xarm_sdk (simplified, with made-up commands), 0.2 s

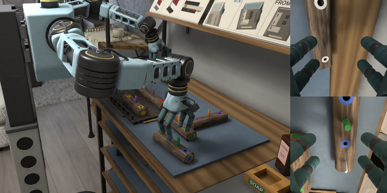R 361 -395 90, 0 0 -100, -98 -19 0, 58, tips 18 -37 131, 19 37 131, -19 37 132, -19 -37 131. L 618 207 121, 43 4 -90, 89 13 44, 56, tips 19 37 131, 19 -36 131, -19 -36 131, -19 36 131. Base. Camera -53 -1084 572, 37 83 -41, 92 -40 1
right.set_servo_cartesian([360.8, -395.5, 90.4, -179.9, 0.1, -79.1])
right.set_gripper_position(439)
right.move_thumb(18.3, -36.9, 131.0)
right.move_index(18.6, 36.9, 131.4)
right.move_middle(-18.6, 36.6, 131.5)
right.move_ring(-18.6, -36.6, 131.2)
left.set_servo_cartesian([618.3, 207.3, 121.4, 154.2, 1.4, 97.8])
left.set_gripper_position(428)
left.move_thumb(18.6, 36.5, 131.0)
left.move_index(18.6, -35.9, 131.2)
left.move_middle(-18.6, -35.9, 131.2)
left.move_ring(-18.6, 35.8, 131.1)
base.move(0.0, 0.0, 0.0)

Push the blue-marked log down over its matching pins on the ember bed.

right.set_servo_cartesian([354.8, -423.2, 62.9, -180.0, -0.1, -78.5])
right.set_gripper_position(441)
right.move_thumb(18.3, -37.4, 131.7)
right.move_index(18.6, 37.2, 131.6)
right.move_middle(-18.6, 36.9, 131.5)
right.move_ring(-18.6, -37.0, 131.2)
left.set_servo_cartesian([618.3, 207.2, 121.3, 154.2, 1.4, 97.8])
left.set_gripper_position(429)
left.move_thumb(18.6, 36.7, 131.0)
left.move_index(18.6, -36.2, 131.2)
left.move_middle(-18.6, -36.2, 131.2)
left.move_ring(-18.6, 36.0, 131.1)
base.move(0.0, -0.1, 0.0)
